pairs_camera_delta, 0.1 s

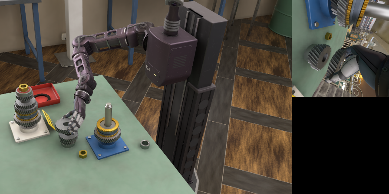R -319 112 1335, -74 65 -16, 59 52 -62, 81, tips 21 -7 104, 18 92 103, 3 87 106, -10 83 102, -23 82 89. Base. Camera 992, 10 -81 -58

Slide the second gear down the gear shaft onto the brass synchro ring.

position x=+7 y=-45 z=-32 rotation rx=-0.3 ry=-0.1 rz=+0.1 grip=-11 thumb thumb_x=-12 thumb_y=+32 thumb_z=+0 index index_x=-1 index_y=-26 index_z=+5 middle middle_x=+1 middle_y=-23 middle_z=-1 ring ring_x=+0 ring_y=+0 ring_z=+0 little little_x=+0 little_y=+1 little_z=+0 | base forward=+0 left=+0 turn_left=+0.0
